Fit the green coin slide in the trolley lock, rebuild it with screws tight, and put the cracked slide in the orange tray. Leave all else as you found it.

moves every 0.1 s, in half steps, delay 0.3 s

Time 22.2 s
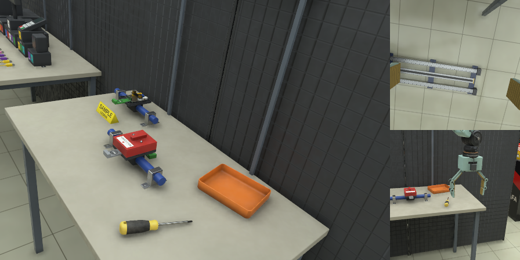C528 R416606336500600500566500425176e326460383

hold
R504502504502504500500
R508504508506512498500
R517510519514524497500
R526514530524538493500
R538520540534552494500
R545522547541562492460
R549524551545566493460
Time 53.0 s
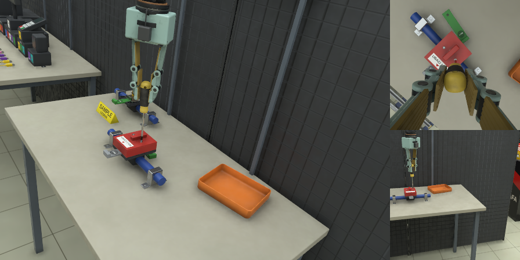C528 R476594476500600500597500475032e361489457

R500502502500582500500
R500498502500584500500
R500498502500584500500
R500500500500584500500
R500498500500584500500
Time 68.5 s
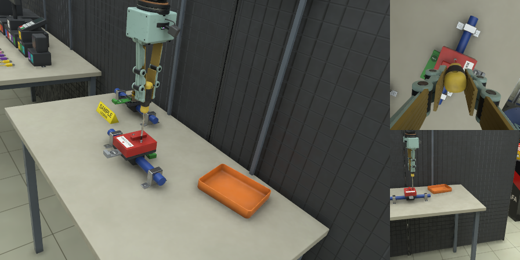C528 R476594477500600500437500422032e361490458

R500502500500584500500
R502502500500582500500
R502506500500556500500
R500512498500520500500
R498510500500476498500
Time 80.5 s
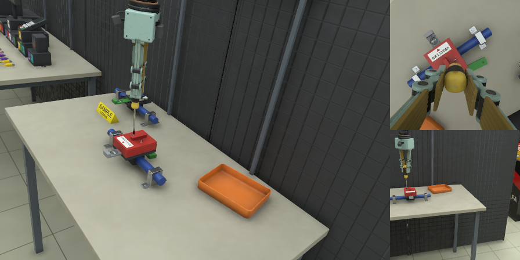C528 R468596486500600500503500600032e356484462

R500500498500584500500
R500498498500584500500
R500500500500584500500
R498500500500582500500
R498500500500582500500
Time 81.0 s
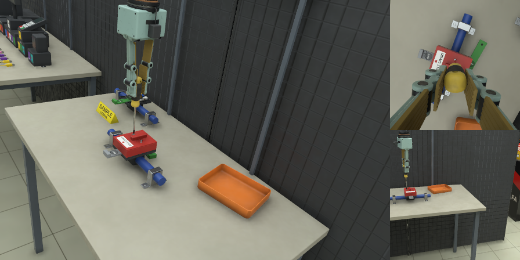C528 R468595486500600500566500575032e356483462

R500498500500584500500
R500498500500584500500
R500500500500584500500
R498500500500584500500
R500498502500582500500
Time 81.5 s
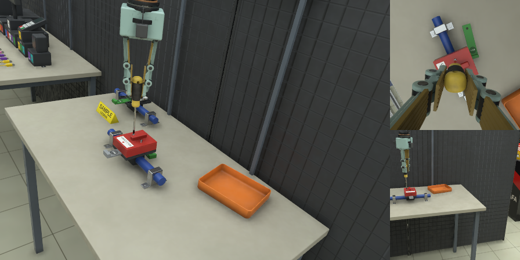C528 R468595486500600500600500509032e355483462

R500498502500582500500
R500500500500584500500
R500500500500584500500
R500500500500584500500
R500500502500584500500
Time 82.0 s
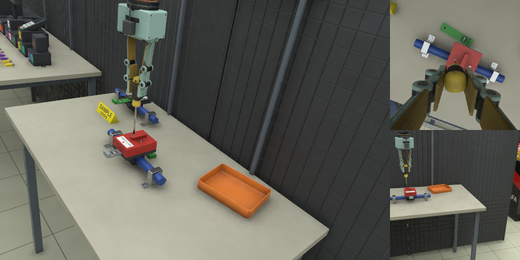C528 R468595486500600500578500438032e355483462

R500500502500584500500
R500498500500582500500
R500500500500584500500
R500500500502584500500
R500500502500584500500
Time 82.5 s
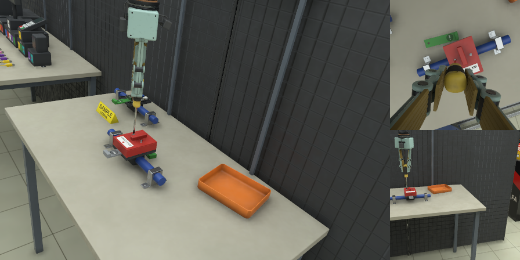C528 R468595486500600500513500401032e355483463

R500500500500584500500
R500500500500584500500
R500500500500582500500
R500498500500584500500
R500500500500584500500
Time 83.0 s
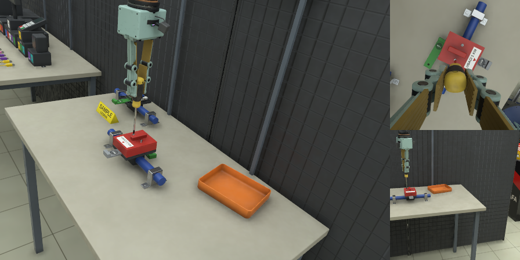C528 R468595486500600500440500420032e356483462

R500500500500584500500
R502502500500582500500
R502504500500570500500
R500510500500538500500
R498510500500500500500
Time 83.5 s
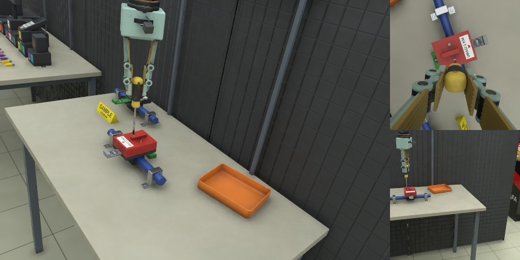C528 R468595486500600500401500484032e356483462

R498508500500458500500
R500506500500428500500
R500506500500416500500
R500506500500414500500
R500506500500414500500
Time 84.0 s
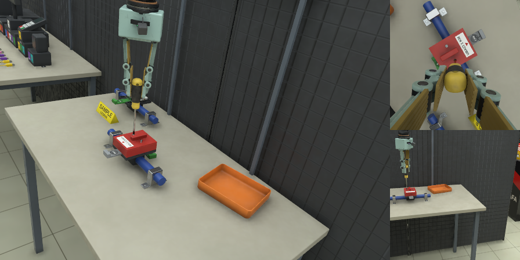C528 R468596486500600500401500489032e356483462

R500506500500414500500
R500506500500414500500
R500506500500414500500
R500506500500414500500
R500506500500416500500
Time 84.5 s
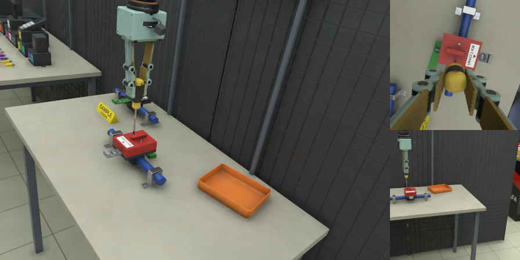C528 R468596486500600500437500423032e356483462

R500506500500416500500
R500506500500414502500
R500506500500414500500
R500506500500414500500
R500506500500414500500
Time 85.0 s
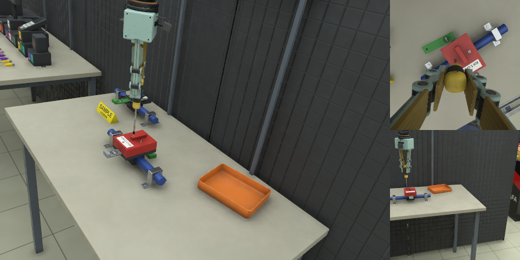C528 R468596486500600500507500400032e356483462

R502506500500414500500
R500506500500414500500
R502506500500414500500
R500506500500414500500
R500506498500414500500
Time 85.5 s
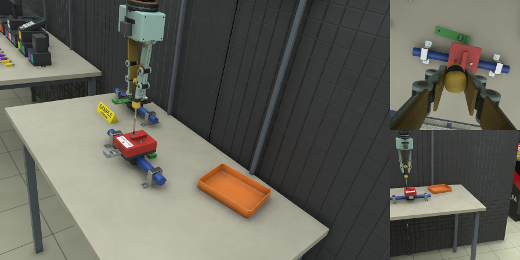C528 R468596486500600500575500433032e356483462

R502506500500414500500
R502506500500414500500
R502506500500414500500
R500506500500414500500
R502506500500414500500
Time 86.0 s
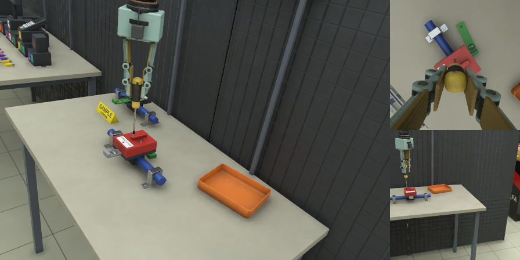C528 R468596486500600500600500504032e356483462

R502506500500414500500
R502506500500414500500
R500506500500414500500
R500506502500414500500
R500506502500414500500
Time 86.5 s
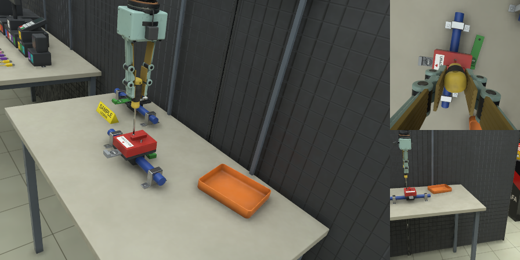C528 R468596486500600500569500572032e356484462

R500506500500422500500
R500506500500452500500
hold
hold
hold
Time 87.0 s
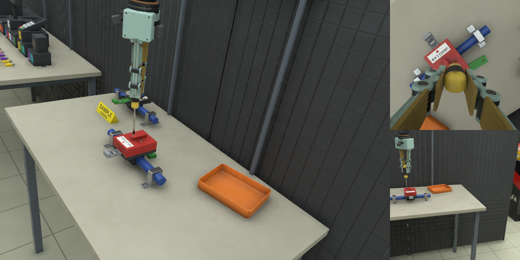C528 R468596486500600500504500600032e356483462

R500498500
R500492500500504500500
R500490500500532500500
R500492500500564500500
R500498500500582500500
R500500500500584500500
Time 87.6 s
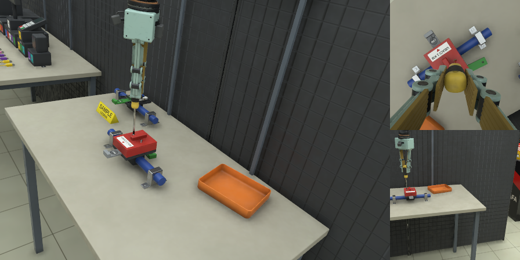C528 R468596486500600500503500600032e356483462

R500500500500582500500
R500500500500582500500
R500500498500584500500
R498498498500584500500
R498500500500584500500
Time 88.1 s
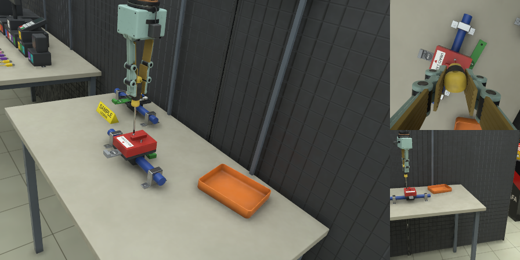C528 R468595486500600500565500576032e356483462

R500500500500584500500
R500500500500584500500
R500498500500582500500
R500498502500582500500
R500500502500584500500
